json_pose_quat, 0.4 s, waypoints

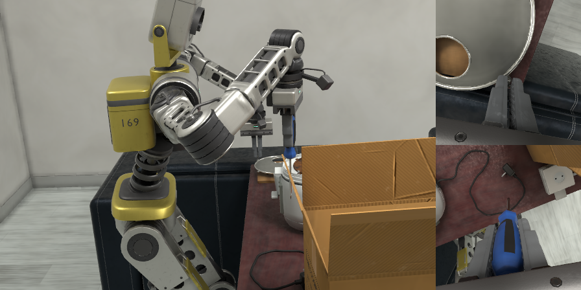R 298 -329 363, 0 0 -100, -33 -94 0, 24. L 303 433 51, 0 0 -100, -99 10 0, 5. Base. Camera 97 -1621 817, 3 94 -33, 100 -6 -7
{"right": {"position": [0.298, -0.329, 0.363], "rotation": [0.001, -0.986, 0.166, 0.000], "gripper": 0.024}, "left": {"position": [0.303, 0.433, 0.051], "rotation": [0.000, 0.669, -0.743, 0.000], "gripper": 0.005}, "base": [0.000, 0.000, 0.000]}

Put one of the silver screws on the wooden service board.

{"right": {"position": [0.298, -0.329, 0.364], "rotation": [0.000, -0.986, 0.164, -0.001], "gripper": 0.000}, "left": {"position": [0.304, 0.434, 0.049], "gripper": 0.006}, "base": [0.001, 0.000, 0.000]}
